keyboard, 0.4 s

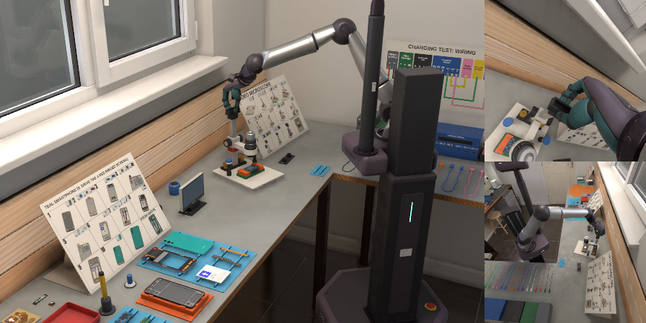R -48 777 2217, 0 100 3, -72 -3 69, 19, tips 15 28 124, 24 63 126, 7 62 126, -10 43 56, -22 41 51. Base. Camera 1053, 0 42 91, 100 1 0

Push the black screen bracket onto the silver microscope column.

> f7 x15
